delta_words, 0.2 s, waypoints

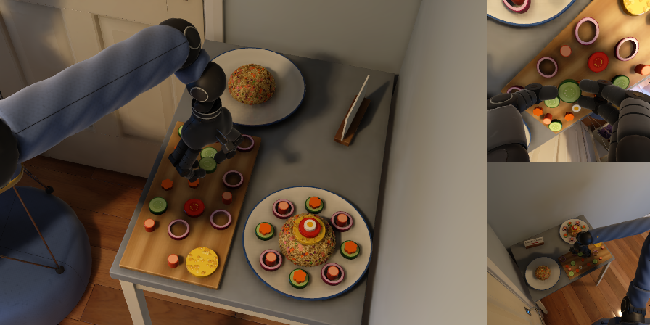R -60 1103 810, -1 100 -1, -84 -2 -54, 32, tips 0 -29 158, 15 26 160, -15 26 160. Base. Camera 1181, 1 80 60, 100 -2 0

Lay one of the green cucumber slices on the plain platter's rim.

R right 80 away 120 ccw 16 tipright 1 close 4t500501498i500498500m500498500 B500500500
